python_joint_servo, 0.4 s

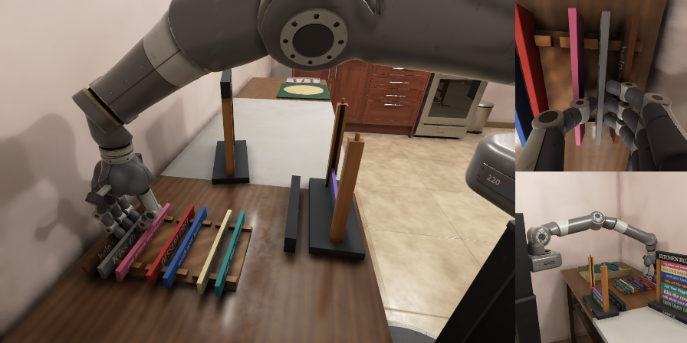R joints 6 76 -39 52 25 70 -42, 753 -285 49, 6 -3 -100, 95 -31 7, 11, tips 0 -18 176, 30 16 178, 0 16 178, -30 16 178. Torso joints 847. Base. Camera 538 224 463, -13 -85 -51, -99 15 0
arm.servo_j([0.103, 1.328, -0.681, 0.915, 0.442, 1.217, -0.727])
arm.gripper.move(0.011)
arm.move_thumb(0.000, -0.018, 0.176)
arm.move_index(0.030, 0.016, 0.178)
arm.move_middle(0.000, 0.016, 0.178)
arm.move_ring(-0.030, 0.016, 0.178)
torso.move(0.847)
base.move(0.000, 0.000, 0.000)

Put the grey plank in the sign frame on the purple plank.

arm.servo_j([0.104, 1.330, -0.681, 0.912, 0.441, 1.219, -0.727])
arm.gripper.move(0.000)
arm.move_thumb(0.000, -0.014, 0.176)
arm.move_index(0.030, 0.013, 0.177)
arm.move_middle(0.000, 0.013, 0.177)
arm.move_ring(-0.030, 0.013, 0.177)
